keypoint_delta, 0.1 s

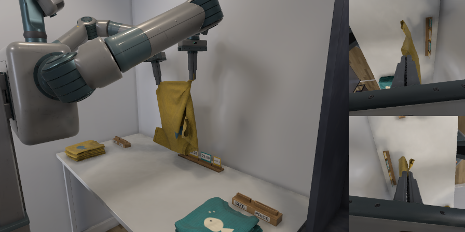R 84 57 1069, 0 100 0, -92 -1 -40, 3. L -88 92 1247, 15 98 -16, 73 0 68, 2. Base. Camera 582, 0 22 98, 100 2 0

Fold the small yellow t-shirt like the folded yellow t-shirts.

R507506493496500501506500500 L511488496489503521482504516 B500500500
